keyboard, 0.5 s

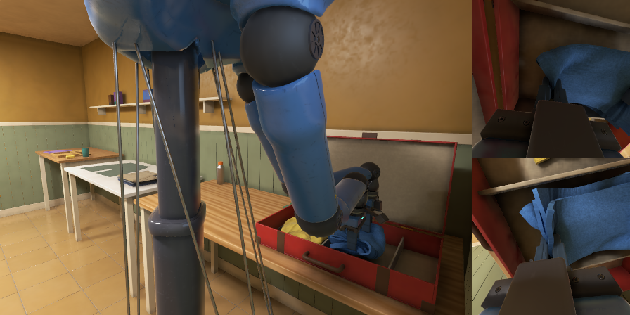R 402 428 794, 9 99 10, 66 -14 74, 10. L 516 427 922, 0 100 -8, -67 -6 -74, 9. Base. Camera 1308, 0 16 99, 100 0 0

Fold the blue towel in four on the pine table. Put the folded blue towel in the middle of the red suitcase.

R> d4 f11 s4 x5 L> d4 f11 s4 x4
